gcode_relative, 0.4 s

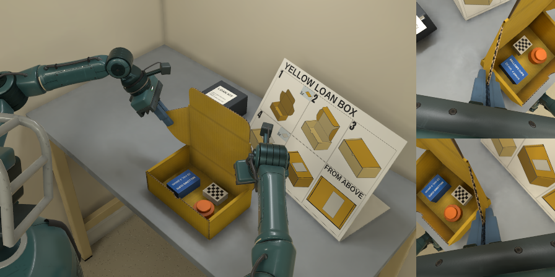R 566 -153 164, 35 42 -84, 79 -61 2, 3. L 567 150 166, 34 -42 -84, -79 -61 -2, 3. Base. Camera -74 -626 1006, 53 52 -67, 70 -71 0

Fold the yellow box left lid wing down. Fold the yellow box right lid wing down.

T1 G91 G1 X-12.9 Y10.5 Z-2.0 A0.9 B-1.3 C-15.5 S4.1
T2 G91 G1 X-12.7 Y-9.8 Z-2.3 A-0.7 B-1.3 C15.7 S4.8
